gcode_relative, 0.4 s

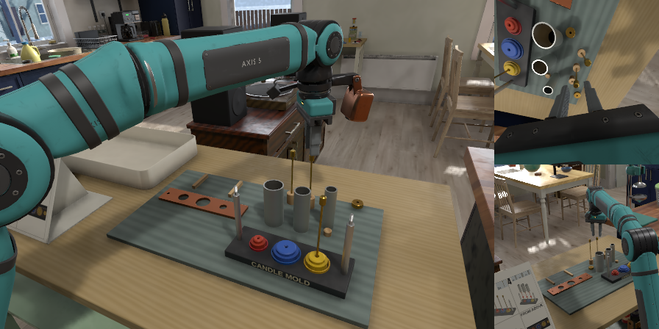R 767 -402 182, 2 -2 -100, 90 44 1, 28. Camera 120 -495 489, 82 32 -48, 34 -94 -5

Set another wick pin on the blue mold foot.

G91 G1 X-0.1 Y-0.3 Z-17.1
